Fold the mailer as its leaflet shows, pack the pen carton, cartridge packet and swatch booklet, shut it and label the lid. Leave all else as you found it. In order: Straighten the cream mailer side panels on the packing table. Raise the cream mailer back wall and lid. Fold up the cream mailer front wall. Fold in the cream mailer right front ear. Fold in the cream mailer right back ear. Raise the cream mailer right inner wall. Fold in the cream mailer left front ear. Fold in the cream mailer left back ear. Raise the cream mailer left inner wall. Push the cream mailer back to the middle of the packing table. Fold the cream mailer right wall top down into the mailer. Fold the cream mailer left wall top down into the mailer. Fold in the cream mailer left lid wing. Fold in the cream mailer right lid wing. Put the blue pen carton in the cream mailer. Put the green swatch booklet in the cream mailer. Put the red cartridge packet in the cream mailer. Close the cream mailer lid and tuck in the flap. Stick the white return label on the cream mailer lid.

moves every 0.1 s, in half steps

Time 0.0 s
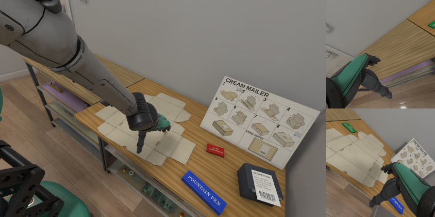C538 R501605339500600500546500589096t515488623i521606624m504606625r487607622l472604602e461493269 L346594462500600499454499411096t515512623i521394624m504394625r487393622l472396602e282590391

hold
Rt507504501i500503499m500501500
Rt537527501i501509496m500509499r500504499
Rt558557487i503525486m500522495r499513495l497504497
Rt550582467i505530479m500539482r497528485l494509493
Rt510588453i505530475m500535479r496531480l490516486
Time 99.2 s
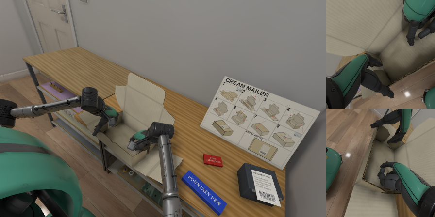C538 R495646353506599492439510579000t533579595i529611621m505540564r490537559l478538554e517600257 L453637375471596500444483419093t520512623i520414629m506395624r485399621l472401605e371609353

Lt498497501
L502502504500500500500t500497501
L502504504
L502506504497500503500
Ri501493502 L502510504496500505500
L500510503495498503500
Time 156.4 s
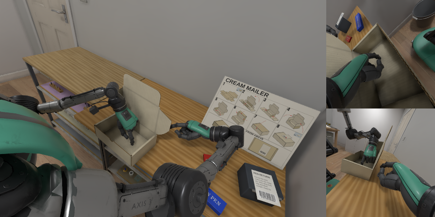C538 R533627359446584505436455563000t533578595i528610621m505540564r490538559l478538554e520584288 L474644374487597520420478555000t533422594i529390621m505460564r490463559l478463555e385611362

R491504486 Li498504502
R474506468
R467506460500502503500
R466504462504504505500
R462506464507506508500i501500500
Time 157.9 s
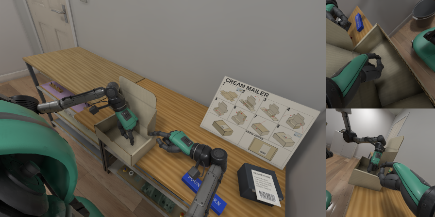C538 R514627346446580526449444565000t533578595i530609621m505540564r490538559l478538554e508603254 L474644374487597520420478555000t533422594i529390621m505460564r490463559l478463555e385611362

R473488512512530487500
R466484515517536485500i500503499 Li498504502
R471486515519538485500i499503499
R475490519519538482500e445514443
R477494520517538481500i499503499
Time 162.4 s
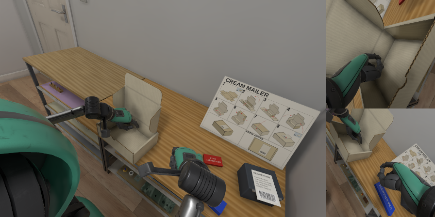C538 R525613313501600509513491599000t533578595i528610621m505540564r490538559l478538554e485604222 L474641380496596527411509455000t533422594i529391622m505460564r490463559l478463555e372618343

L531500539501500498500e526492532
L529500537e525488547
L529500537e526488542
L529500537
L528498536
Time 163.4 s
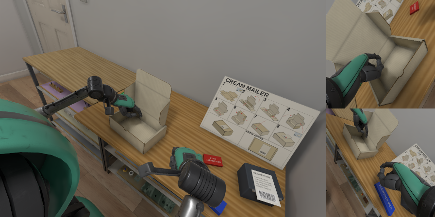C538 R525613313501600509513491599000t533578595i528610621m505540564r490538559l478538554e485604222 L474626384500599513413506452000t533422594i529390622m505460564r490463559l478463555e378615352

L425458513490498500500
L419474534494500501500
L416484547
L416490551
L418492551
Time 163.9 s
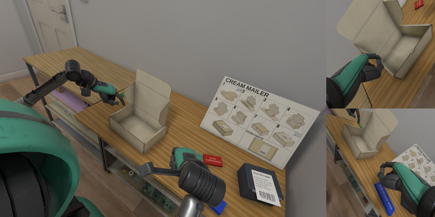C538 R525614313501600509513491599000t533578595i528610621m505540564r490538559l478538554e485604222 L452620395500600509413505451000t533422594i529390622m505460564r490463559l478463555e363614354

L424494550498492499500
L428496545495482496500
L431498541494478498500
L433498542494478498500
L433498542495480496500
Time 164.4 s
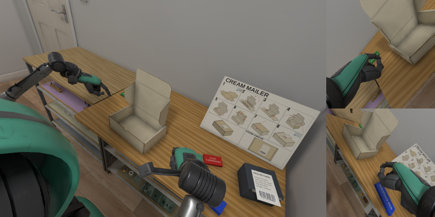C538 R525614313501600509513491599000t533578595i528610621m505540564r490538559l478538554e485604222 L433619407502600505422504437000t533422594i529390622m505460564r490463559l478463555e350611351

L434500540495480496500
L455500526497486498500
L483500509498494499500
hold
hold
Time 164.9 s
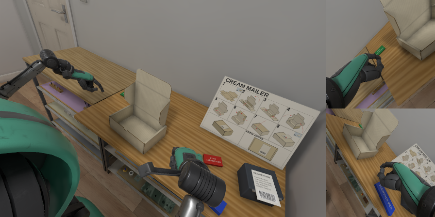C538 R525614313501600509513491599000t533578595i528610621m505540564r490538559l478538554e485604222 L425619411504600503428505431000t533422594i528390622m505460564r490463559l478463555e346610348

hold
hold
L500498497
L500496497
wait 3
Rt500498502m500500501
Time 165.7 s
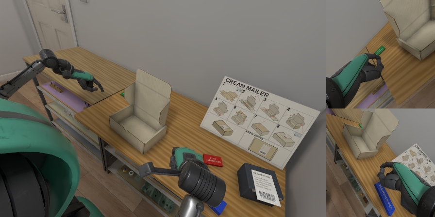C538 R525614313501600509513491599000t533578595i528610621m505540564r490538559l478538554e485604222 L425619411503600503428505431000t533422594i528390622m505460564r490463559l478463555e346610348

Rt499484516i499499501m500498512
Rt494458529i497498502m500509540r500500502l500500501
Rt489432528i496496503m500541557r500501503l501500502
Rt486427513m502565546r500502506l501501504
Rt487450501m501556521
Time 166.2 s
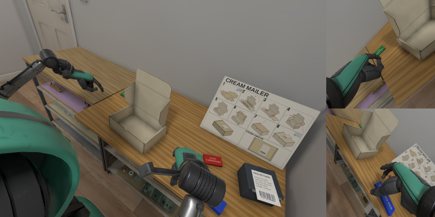C538 R525614313501600509513491599077t521504627i524606624m506587626r490539563l479538557e485604222 L425619411503600503428505431000t533422594i528390622m505460564r490463559l478463555e346610348

Rt492473495m500531502
Rt496490497m500511499
Rr500501501l500500501
R509504502500506500500t499507501i499497501m500495500
R538520503497522500500t500514501i499491501m500488500
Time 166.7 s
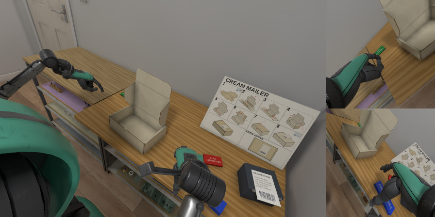C538 R527615313501600508517492598096t515492624i524604625m506603625r490540566l479539559e485604222 L425619411503600503428505431000t533422594i528390622m505460564r490463559l478463555e346610348

R564534506495536504500t500514501i500489501m500488500
R572538507493542502500t500505500i500489500m500495500
R574538509493544502500t500503500i500496500m500495500
R575538507493544502500m500499500
R574538506494544501500t500507500m500497500l500501500e513516540
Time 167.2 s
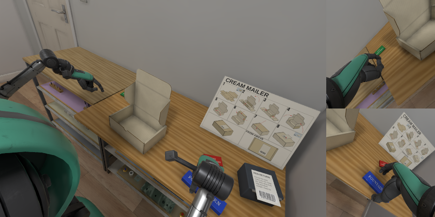C538 R547625315500600502554499584074t515503624i523593626m506593625r490540566l479539559e489606229 L425619411503600503428505431000t533422594i528390622m505460564r490463559l478463555e346610348

R574538506494544501500t500501500i500498500m500498500
R565534507496540502500t500503500i500499500
R536520505497522500500t500497500i500498500
R512506501
hold
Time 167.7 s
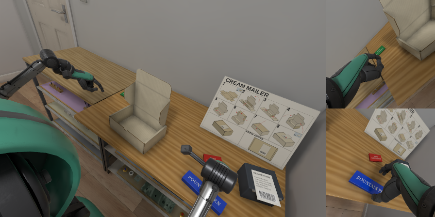C538 R557631316499600499571502571072t515504624i523591626m506591625r490540566l478539559e492609236 L425619411503600503428505431000t533422594i528390622m505460564r490463559l478463555e346611348

R498498499
R500508500500502500500
R503536500
R501558498
R501558498
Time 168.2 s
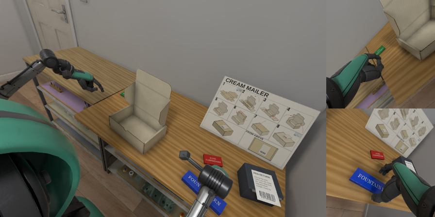C538 R557640315498600499571502570072t515503624i523591626m506591625r490540566l478539559e490610236 L425619411503600503428504431000t533422594i528390622m505460564r490463559l478463555e346611348

R500544500
R500530500
R500518500
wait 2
R500500500
hold
R498500499
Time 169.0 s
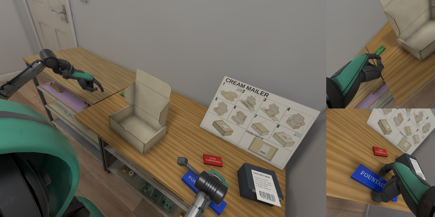C538 R558646315499600499571502570072t515503624i523591626m506591625r490540566l478539559e488610236 L425619411503600503428505431000t533422594i528390622m505460564r490463559l478463555e346611348

R497498498
hold
hold
Rt500501500m500499500
R500500500t500505500i500496500m500495500
hold
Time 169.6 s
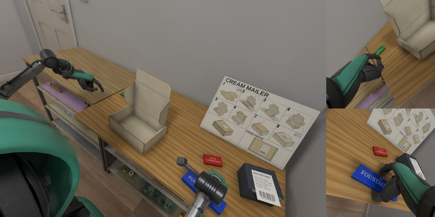C538 R557646315499600499571502570067t515506624i523588626m506588625r490540566l478539559e487610236 L425619411503600503428504431000t533422594i528390622m505460564r490463559l478463555e346611348

Rt500505500m500495500
Rt500504500i500496500m500495500
Rt500504500m500495500
R500500500t500504500i500496500m500495500
Rt500504500i500496500m500495500
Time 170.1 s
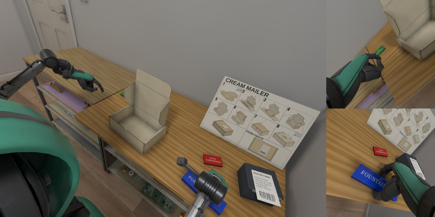C538 R557646315499600499571502570056t515512624i523584626m506581625r490540566l478539559e487610236 L425619411503600503428505431000t533422594i528390622m505460564r490463559l478463555e346611348

Rt500504500i500496500m500495500
Rt500504500i500496500m500495500
Rt500504500i500495500m500495500
Rt500504500i500495500m500495500
Rt500499500i500494500m501500500
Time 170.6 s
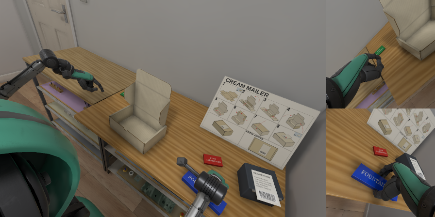C538 R557646315499600499571502570044t515516625i523576626m506574626r490540566l478539559e487610236 L425619411503600503428505431000t533422594i528390622m505460564r490463559l478463555e346611348

Ri500494500m500501500
Ri500494500
Rt500505499i500499499m500498499
Rt501511499i500498499m500495499r500500498l501500499
Rt501515498i500497499m500494499r500500497l501500497
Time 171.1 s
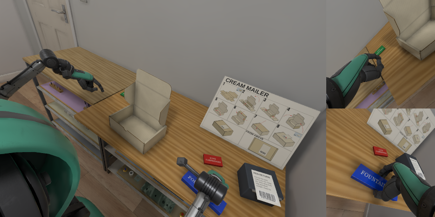C538 R557646315499600499571502570042t515516624i524574625m507574625r490540565l479539559e487610236 L425619411503600503428504431000t533422594i528390622m505460564r490463559l478463555e346611348

Rt501512499i499494499
Rt501512499i499493499m500494499r500500497l501500497
Rr500500497l500500498
R500496500l500500498
R500486500r500500497l500500498
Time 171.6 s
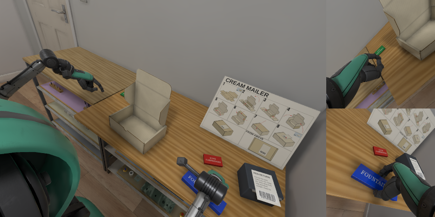C538 R557645315499600499571502570041t515517625i523573625m507573625r491540561l479540555e487610236 L425619411503600503428504431000t533422594i528390622m505460564r490463559l478463555e346611348

R500468500
R498444499r499501497l500501498
R494426501
R476426515500502500500
R453440529500504500500r500501499l500501498
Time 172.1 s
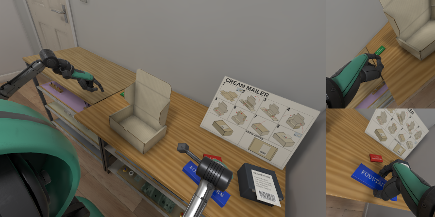C538 R554629317499600499572501569041t515517625i523573625m507573625r490541557l478541552e491609236 L425619411503600503428505431000t533422594i528390622m505460564r490463559l478463555e346611348

R433460542500506500500
R421476548500506500500
R416484551499506502500r500501499
R414484553499506502500
R414484553500506500500
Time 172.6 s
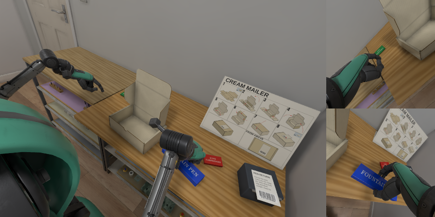C538 R532623331499600499576502565041t515517625i523573625m507573625r490542556l478541551e489613244 L425619411503600503428504431000t533422594i528390622m505460564r490463559l478463555e346611348

R416484551500506500500
R416484551500504500500
R414486553502504501500
R416492557502504501500
R420498559499504502500
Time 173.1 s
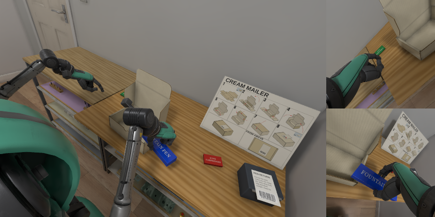C538 R509620346499600499579501561041t515517625i523573625m507573625r490542556l478541551e484616258 L425619411503600503428504431000t533422594i528390622m505460564r490463559l478463555e346611348

R423500562
R422502563e506494558
R422502563502502501500e528486556
R426504561e510488563
R423504562500502500500e479494567
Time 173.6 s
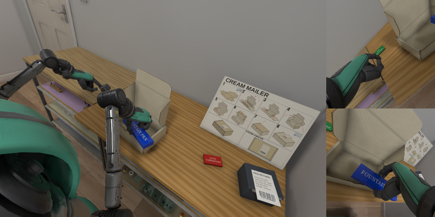C538 R488621363499600499580502559041t515517625i523573625m507573625r490542556l478541551e485615275 L425619411503600503428504431000t533422594i528390622m505460564r490463559l478463555e346611348

R430504565500502500500e466492567
R471508574
R517520581
R535540569 L501500498
R533558553
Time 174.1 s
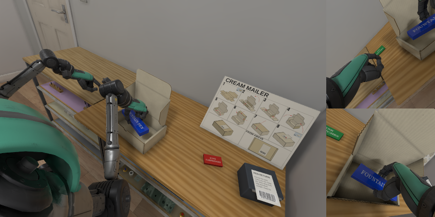C538 R485627382499600498581502559041t515517625i523573625m507573625r490542556l478541551e480611290 L425619411503600503428504431000t533422594i528390622m505460564r490463559l478463555e346611348

R521564529e511498496
R508560509e525498487
R504556498e521502483
R504550498e507506485
R501536498
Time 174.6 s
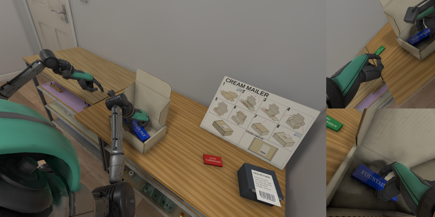C538 R487643385499600499581502559041t515517625i523573625m507573625r490542556l478541551e483611288 L425619411503600503428504431000t533422594i528390622m505460564r490463559l478463555e346611348

R501520498
R501510498
Rt500512498i500494499m499494498r500501500
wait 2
Rt500506499i500497499m500497499
Rt500500501i499500500m501500500r500499500
Rt500499500i500501500m500501500
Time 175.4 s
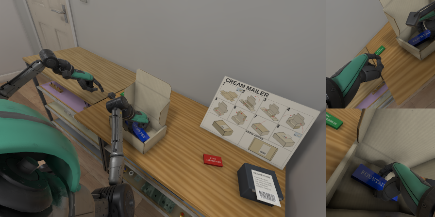C538 R487645385499600499581502559044t515515625i523574625m507574625r490542556l478541551e483612287 L425619411503600503428505431000t533422594i528390622m505460564r490463559l478463555e346611348

Rt500499500i500502500m500502500
Rt500498500i500502500m500502500
Rt500498500i500503500m500503500
Rt500493500i500508500m500508500r500499503l500500502
Rt500496499l500499503
Rr500497505l501498506
Rr500499506l500499504
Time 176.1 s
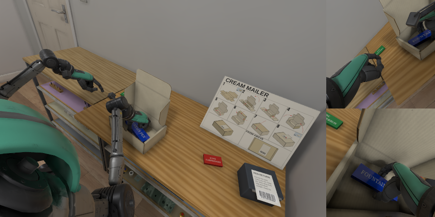C538 R487645385499600499581502559058t515510624i524583625m506583625r490541560l478540554e483612287 L425619411503600503428505431000t533422594i528390622m505460564r490463559l478463555e346611348

hold
Rr500501503l500500502
R500482500r500500502
R500454500
R498432499l500500502
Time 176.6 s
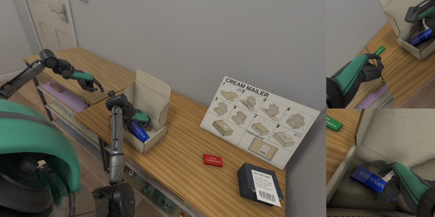C538 R487640385499600499581501559058t515510624i524583625m506583625r490540565l478540558e483611288 L425619411503600503428504431000t533422594i528390622m505460564r490463559l478463555e346611348

R495422496
R486426479
R472438448l501499501
R477456425500496500500e511512458
R498474410500486500500
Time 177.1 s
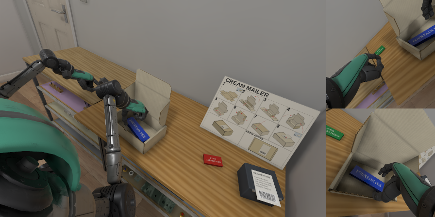C538 R483622375499600500580501560058t515510624i524583625m506583625r490540566l479539560e484612286 L425619411503600503428504431000t533422594i528390622m505460564r490463559l478463555e346611348

R529488412500474500500
R561498420501464498500
R580502428501458498500
R583500430501456498500
R587498438502456497500
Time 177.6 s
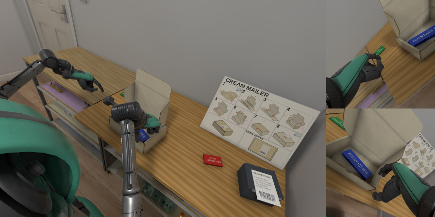C538 R499621354500600502556499583058t515510624i524583625m506583625r490540566l479539560e498610257 L425619411503600503428504431000t533422594i528390622m505460564r490463559l478463555e346611348

R594496453502456497500
R600494471503456500500
R605494487503458500500
R584494496504468498500
R538494499
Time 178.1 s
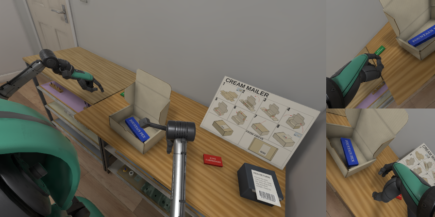C538 R523620347501600504523495597058t515510624i524583625m506583625r490540566l479539560e511597241 L425619411503600503428505431000t533422594i528390622m505460564r490463559l478463555e346611348

R506498499500496500500
hold
hold
R500500500 Lt500501503m500500501
Lt499515515i499501501m500502512
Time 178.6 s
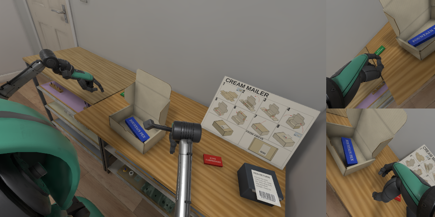C538 R526620347501600505519495598058t515510624i524583625m506583625r490540566l479539560e512597241 L425619411503600503428505431000t533422595i528390622m505460564r490463559l478463555e346611348

Lt494544530i497502502m500490540r500499501l500500501
Lt487571528i496504503m500459557r500499503l501499502
Lt487568515i496504502m501435546r500498506l501499503
Lt487550500i498502501m501444521l501500502
Lt493526495m500469502l500500502
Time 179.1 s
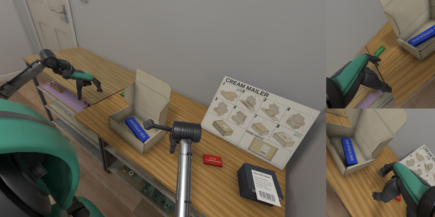C538 R526620347501600505519495598058t515510624i524583625m506583625r490540566l479539560e512597241 L425619411503600503428504431093t517505625i524394624m506400626r490461565l479462558e346611348

Lm500489499
Lr500499501
L515504517499498502500t499492501i500505501m500505500l500499501
L540512546499494502500i500511501m500510500
L558518566499490502500t500492501i500507501m500510500
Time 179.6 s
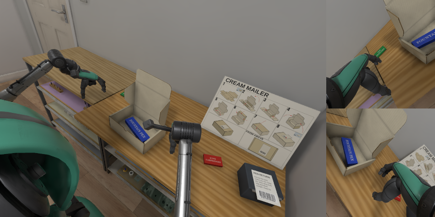C538 R525619347501600505519495598058t515510624i524583625m506583625r490540566l479539560e512597241 L429620415502600502429503430091t515505624i524400625m506399625r490460566l478461559e350611352

L564518574497490500500i500505500m500505500
L564518574497490500500t500496500i500501500m500501500
L563518573499490502500t500492501i500504501m500502500r500500498l501500498
L564518571500490500500t499500500i500501500m500501500r499500500l501500500
L564518571500490500500t500502500r500500501
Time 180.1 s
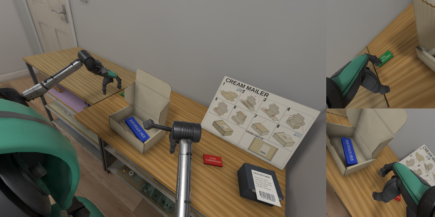C538 R526620347501600505519495598058t515510624i524583625m506583625r490540566l479539560e512597241 L448626437500600500436500423078t515499625i524406626m506405625r490460565l479461559e369608367

L564518574499490502500i500499499
L564518574499490502500l500500501
L564520571500490500500i500499500
L564520571500488500500
L550514553
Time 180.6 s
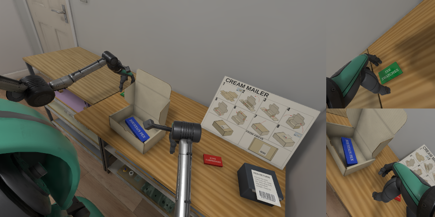C538 R526620347501600505519495598058t515510624i524583625m506583625r490540566l479539560e512597241 L463631454498600497443497418081t515501625i524405625m506405625r490460566l479461560e390598378

L525504527501496498500
hold
hold
hold
L503534502500502500500
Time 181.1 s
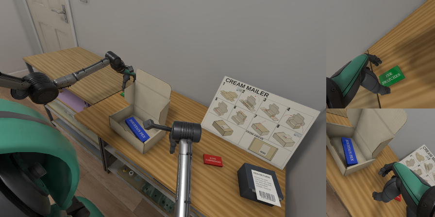C538 R526619347501600505519495598058t515510624i524583625m506583625r490540566l479539560e512597241 L466633458499600498445498417081t515501625i524405625m506405625r490460566l479461560e394595380

L505564506500504500500
L503568502500504500500
L500554500
L500538500
L500522500
